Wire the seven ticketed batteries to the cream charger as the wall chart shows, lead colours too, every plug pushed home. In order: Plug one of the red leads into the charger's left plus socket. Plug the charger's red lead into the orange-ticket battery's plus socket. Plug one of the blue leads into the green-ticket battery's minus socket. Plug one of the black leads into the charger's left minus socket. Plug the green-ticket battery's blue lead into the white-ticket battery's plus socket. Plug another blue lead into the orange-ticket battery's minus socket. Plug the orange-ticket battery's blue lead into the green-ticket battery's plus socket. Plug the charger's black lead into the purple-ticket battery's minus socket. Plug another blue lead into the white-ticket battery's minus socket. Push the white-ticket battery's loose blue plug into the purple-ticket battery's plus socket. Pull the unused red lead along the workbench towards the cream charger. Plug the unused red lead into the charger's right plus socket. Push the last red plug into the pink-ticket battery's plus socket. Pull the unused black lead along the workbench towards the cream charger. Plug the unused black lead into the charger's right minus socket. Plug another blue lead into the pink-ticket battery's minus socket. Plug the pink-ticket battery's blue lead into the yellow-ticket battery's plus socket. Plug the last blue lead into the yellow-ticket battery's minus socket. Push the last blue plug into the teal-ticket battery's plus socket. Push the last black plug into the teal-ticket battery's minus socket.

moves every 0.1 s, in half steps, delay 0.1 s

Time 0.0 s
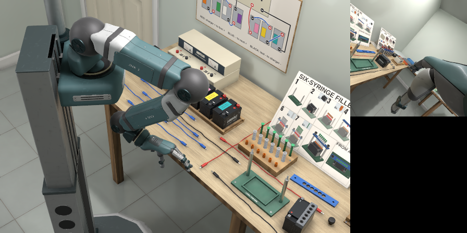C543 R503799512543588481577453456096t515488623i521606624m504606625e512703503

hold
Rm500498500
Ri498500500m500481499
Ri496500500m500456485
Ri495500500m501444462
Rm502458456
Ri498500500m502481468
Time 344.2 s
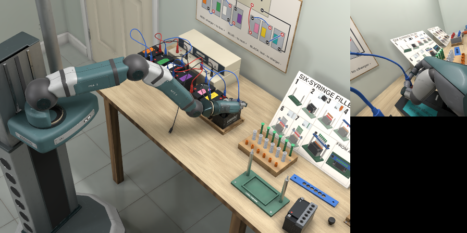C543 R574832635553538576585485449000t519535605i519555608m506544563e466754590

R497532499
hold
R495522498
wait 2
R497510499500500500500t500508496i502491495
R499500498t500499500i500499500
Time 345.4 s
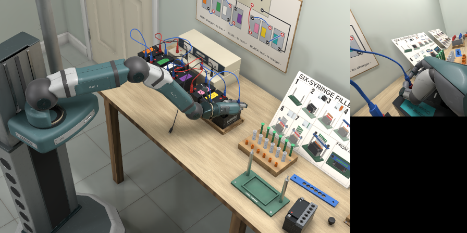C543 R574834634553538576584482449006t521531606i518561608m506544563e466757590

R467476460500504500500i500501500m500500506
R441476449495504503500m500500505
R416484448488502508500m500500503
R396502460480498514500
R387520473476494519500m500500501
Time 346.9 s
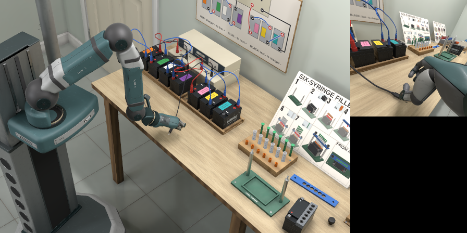C543 R501848609519585549596494472011t518528606i518566608m506543574e454719586

R496530502497498504500
hold
hold
hold
R505510520500496500500
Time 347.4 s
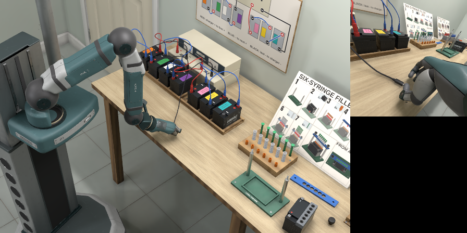C543 R498855609515587547597497475011t518528606i518566608m506543574e456724587

R510520538500492500500t500503499i500498499m500500499
R510528533498492501500t500501500i499500500m500501500
R505530520t500502500i500498500m500500499
R503520510500498500500t500503501i501496501m500500501
Rt500504500
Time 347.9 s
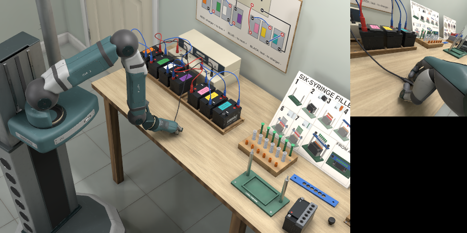C543 R500861616513587547598497480010t518530606i517565607m507544574e458729591

Ri500495500
Rt499502501i500495500
Ri500495500
Rt499502501i501495500
Rt499499500i500499499
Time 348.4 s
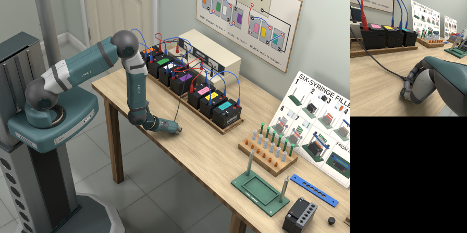C543 R500861616512587547598497480002t519534606i518558608m507543574e458730591

Rt499501499i500498498m500500498
Rt500503498i501497497m500500497
Rt500504499i501496498m500500497
Rt500505499i501495499m500500497
Rt499504499m500500497
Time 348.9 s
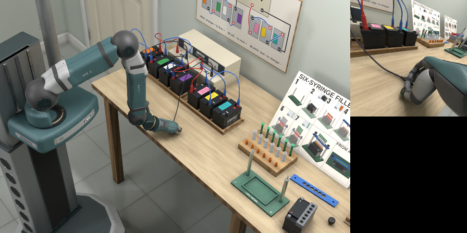C543 R500861616512587547598497480001t519535605i519557607m507543572e458730591

Rm500500497
Rt499505499m500500497
hold
R500502500498498501500m500500497
R500502500489492501500
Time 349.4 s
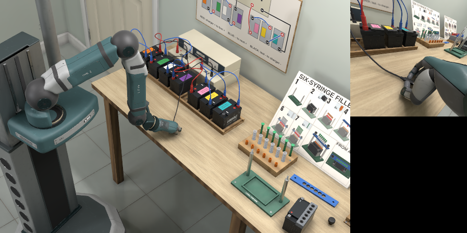C543 R500861616512587547598497480000t519535606i519556608m507543567e458730591

R500502500481482503500m500500497
R500502500470472503500
R501502502463462502500
R501502502457452499500m500501498
R500502500453442494500
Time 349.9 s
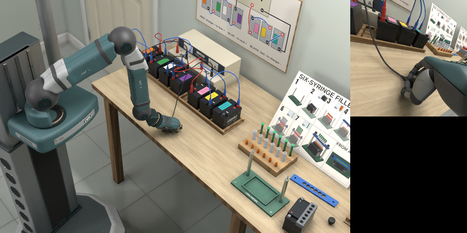C543 R500861615502597526600496506000t519535606i519557608m507543564e456726591

R498500501449434487500
R497500504450430480500
R497502504451430473500
R498502501455434467500
R496504500460442464500
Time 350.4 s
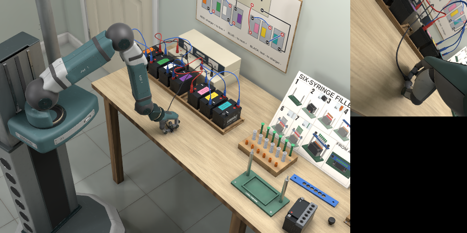C543 R500861615519597484576495565001t518535606i519557608m507544563e454724593

R496504500466450463500
R497504499472460465500
R497504499477468467500
R497504499483476470500
R499506498488484477500
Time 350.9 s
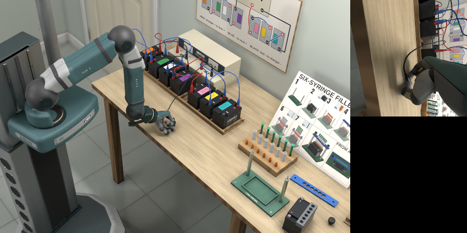C543 R501860615557578475544496590001t518535606i519557608m507544563e455728597

R498506496493492486500
hold
hold
hold
Rt502505498i501494498m500501500
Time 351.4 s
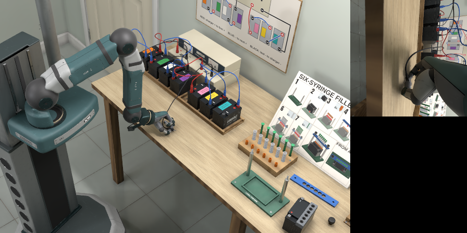C543 R501860615565572476538496592001t518535606i519557608m507544563e456732598

hold
hold
hold
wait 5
Rt502509495i501490495m500499501
R499500498t503515492i503485492
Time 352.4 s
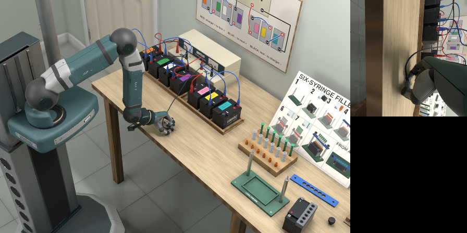C543 R502860615565572476538496592001t518535606i519557608m507545563e456732598

R499476498500500500500t503516491i503484491
R502444499t503517491
R513412505504502500500t502513493i503488493m500501499
R526392512507504501500t501509496i501491496m500501498
R535384516508506503500t501507497i501493497m500501499
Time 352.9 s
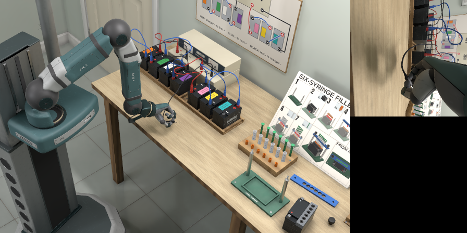C543 R503845616565572476540494592000t519536606i518556608m507545563e451721596

R543382519510508502500
R550382520515512504500t501508496
R555386517522516505500
R559394511535526507500
R562404503547534510500
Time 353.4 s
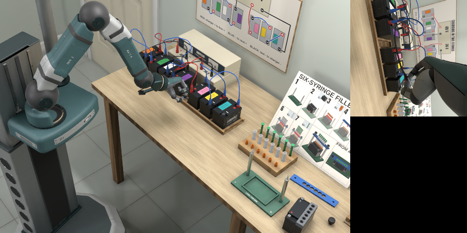C543 R516814621559578481550482584001t519535606i518556609m507546562e435700587

R561422497553538512500
R556440492556538510500t501509496i502491495
R553456490558538509500t501508496i502492495
R549470487558536509500t501510495i502491494
R547488486557534507500t502511494i502489493
